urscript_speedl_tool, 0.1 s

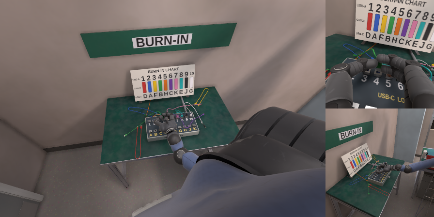R 1 849 640, -25 32 91, 96 -7 28, 1, tips 0 -16 160, 15 1 158, -15 13 161. Base. Head -35 50. Camera 954, 0 77 64, 100 0 0

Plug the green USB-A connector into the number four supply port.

speedl(in_tool([-0.003, 0.003, -0.003, 0.00, 0.00, 0.00]), a=5)
rq_move(255)
set_thumb([0.000, 0.000, 0.000])
set_index([0.000, 0.000, 0.000])
set_middle([0.000, 0.000, 0.000])
set_base([0.000, 0.000, 0.00])
set_head([0.00, 0.00])
